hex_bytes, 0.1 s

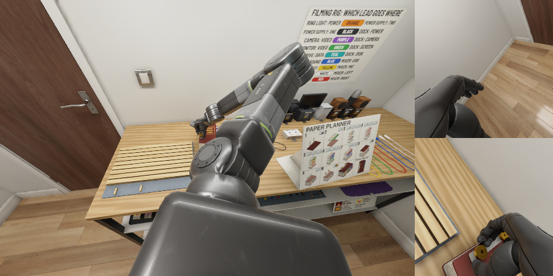R -31 536 586, 0 100 -1, -52 1 85, 29, tips 15 25 124, 24 68 126, 7 69 125, -10 40 66, -22 40 59. L -348 108 -353, 0 100 0, 97 0 -22, 96, tips 15 12 123, 21 -106 124, 4 -106 125, -13 -107 122, -28 -104 102. Base. Head -77 44. Camera 623, 1 69 72, 100 -1 0

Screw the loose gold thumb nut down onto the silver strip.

7F97F8806800800800B28800800800800800800800800800800800800800800800800800800800800800000800800800800800800800800800800800800800800800800800800800800
